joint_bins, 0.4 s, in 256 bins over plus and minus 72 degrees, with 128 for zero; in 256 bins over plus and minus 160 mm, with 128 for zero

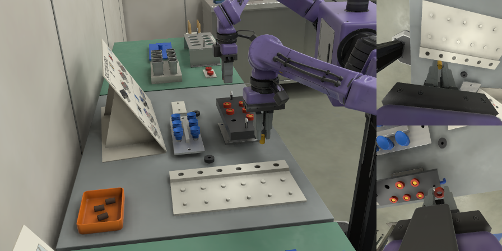R joints 123 19 68 102 -34 -90 87, 437 -11 147, 0 0 -100, 21 -98 0, 25. L joints 108 96 82 137 54 122 101, 339 342 121, 0 0 -100, 98 21 0, 12. Torso joints 725. Base. Camera 404 1249 595, 12 -89 -44, -99 -11 -5

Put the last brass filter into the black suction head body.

128 128 128 128 128 128 128 55 124 92 133 118 139 119 159 20 129 128 128 128
